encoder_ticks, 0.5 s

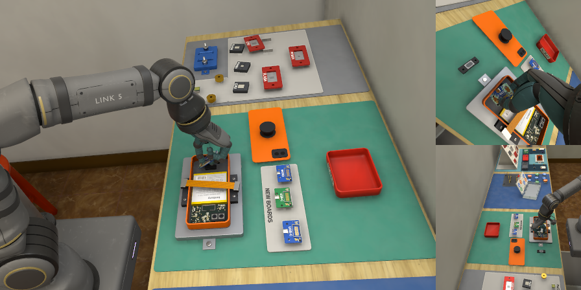R joints -20 1 13 105 -9 62 35, 376 201 39, -38 -1 -92, 92 2 -38, 1, tips 13 29 103, 13 49 104, 5 36 61. Torso joints 376. Camera 493 -332 611, -12 70 -70, 99 3 -14
1820,2056,2194,3246,1948,2751,2447,1,13,29,103,13,49,104,5,36,61,376

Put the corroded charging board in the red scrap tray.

1830,2115,2186,3170,1992,2842,2406,7,13,26,105,13,53,106,5,37,62,376
